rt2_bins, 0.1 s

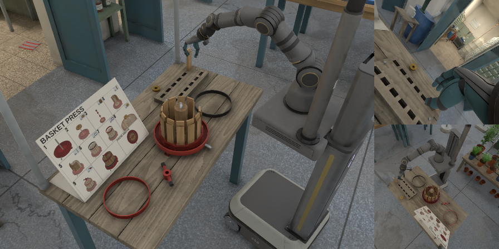R 620 79 198, -1 0 -100, 94 34 -1, 28, tips 13 19 105, 18 60 106, 3 60 105. Base. Camera -333 1114 1108, 49 -52 -70, -73 -69 0

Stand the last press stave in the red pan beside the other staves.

0 142 115 127 128 127 123 167 128 128 128 128 128 128 128 128 128 128 128 128
